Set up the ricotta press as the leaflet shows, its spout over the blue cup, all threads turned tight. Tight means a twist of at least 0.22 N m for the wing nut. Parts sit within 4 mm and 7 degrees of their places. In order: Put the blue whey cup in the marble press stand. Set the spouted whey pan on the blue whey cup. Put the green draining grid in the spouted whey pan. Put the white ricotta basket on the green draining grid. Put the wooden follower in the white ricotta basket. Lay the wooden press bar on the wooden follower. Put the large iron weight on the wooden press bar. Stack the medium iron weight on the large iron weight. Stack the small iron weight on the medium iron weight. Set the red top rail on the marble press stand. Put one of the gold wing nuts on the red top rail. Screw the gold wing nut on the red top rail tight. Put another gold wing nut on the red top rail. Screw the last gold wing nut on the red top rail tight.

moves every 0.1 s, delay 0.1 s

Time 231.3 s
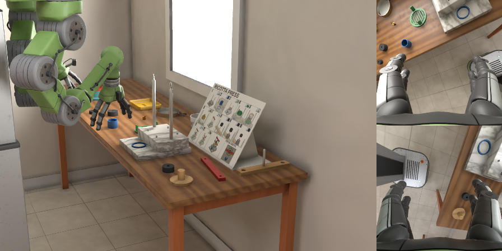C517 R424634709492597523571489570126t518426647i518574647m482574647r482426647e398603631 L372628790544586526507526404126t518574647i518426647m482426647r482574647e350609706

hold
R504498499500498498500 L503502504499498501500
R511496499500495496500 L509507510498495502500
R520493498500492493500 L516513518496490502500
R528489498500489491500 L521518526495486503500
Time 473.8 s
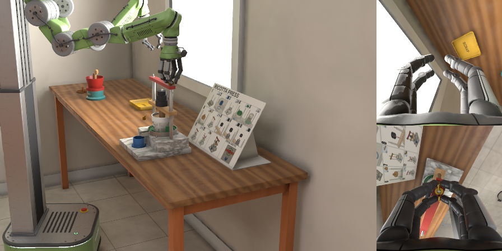C517 R479609771500600500431499428002t519491647i518509647m482509647r482490646e405562787 L450600944531594512406530514020t518518647i518482646m482482646r482518647e373588915

R498500500i500500499m500500499r500505500
Rt500508497i500492497m500493497r500507497
Rt500517493i500481490m500481490r500518490
Rt500524488i500471483m500471483r500529482
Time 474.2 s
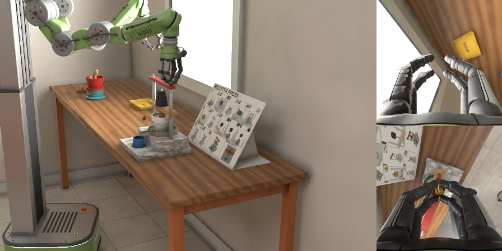C517 R479610771500600500431500428000t519492647i518508646m482508646r482492647e405562787 L450600944531594512406530513020t518518647i518482646m482482646r482518647e373588915

R498499500500502500500t500524487i500469481m500469481r500530481
R498499500501513500500t500523487i500469480
R498499500501528500500
R498499500500544500500
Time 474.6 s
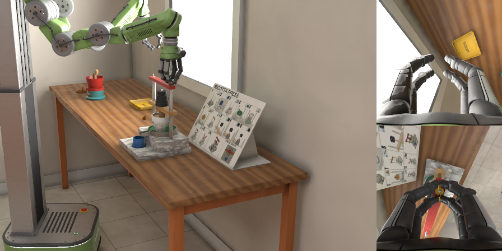C517 R479610771500600500423500437000t519494646i518508646m482507646r482493646e405563787 L450600944531594512406530513020t518518647i518482646m482482646r482518647e373588915

R498499500499554500500
R498499500500560500500
R498499500500561500500
R498499500500561500500e502505499
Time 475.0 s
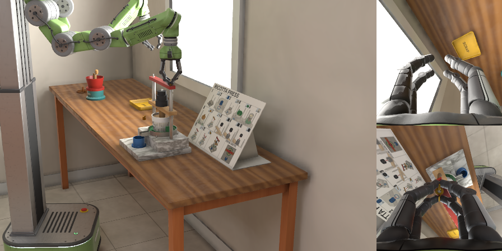C517 R479610771500600500400500509000t519494646i518508646m482507646r482493646e405567787 L450600944531594512406530513020t518518647i518482646m482482646r482518647e373588915

R498499500500561500500e501499500
R498499500500561500500
R499499500500561500500e503501500
R499499500500561500500e502500500
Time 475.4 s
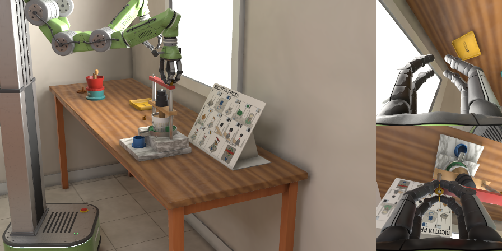C517 R478610771500600500443500582000t519494646i518508646m482507646r482493646e406569787 L450600944531594512406530514020t518518647i518482646m482482646r482518647e373588915

R499499500500561500500e502499500
R499499500500562500500e502499500
R499499500500562500500e502499500
R499499500500561500500e501500500
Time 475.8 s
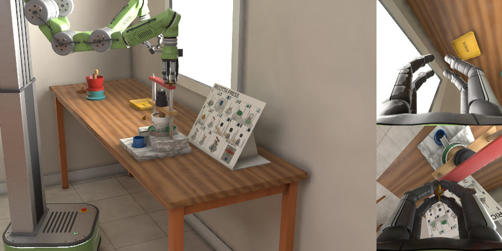C517 R478610771500600500527500596000t519494646i518508646m482507646r482493646e406569787 L450600944531594512406530513020t518518647i518482646m482482646r482518647e373588915

R499499500500560500500e502500500
R499499499500561500500e501500500
R499499499500561499500e501499500
R499499499500561500500
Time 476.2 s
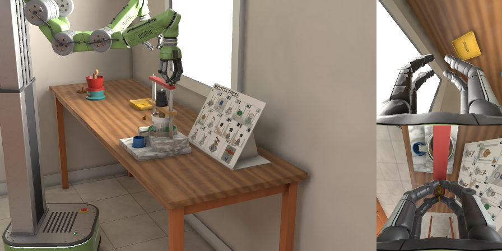C517 R478610771500600500591500541000t519494647i518508646m482507646r482493646e406569787 L450600944531594512406530513020t518518647i518482646m482482646r482518647e373588915

R499499499500560500500e503501500
R499499499499553500500e501498500 Le501501500
R499499499499544500500
R499499499500534499500
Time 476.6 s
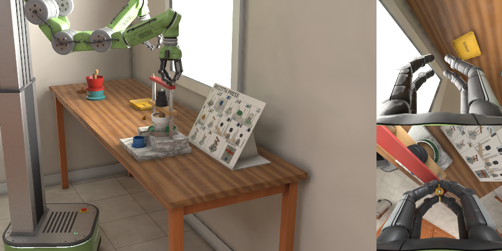C517 R478610771499600500593501464000t519493647i518507646m482508646r482494646e406569787 L450600944532594512406530513020t518518647i518482646m482482646r482518647e373588915

R499499499500527499500i500471482r500527482
R498499499500516500500i500473483r500526483
hold
hold
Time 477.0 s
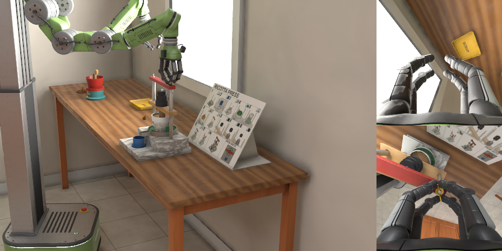C517 R479610771500600500578501438000t518491647i518505645m482510647r482496645e407571787 L450600944531594512406530513020t518518647i518482646m482482646r482518647e373588915

hold
Rt500520491i500480489m500474487r500519489
Rt500507498i500493497m500491497r500507497
Rt500499500i500501500m500501500r500499500
Rr500499500
Rt500499499i500502499m500501499r500498499
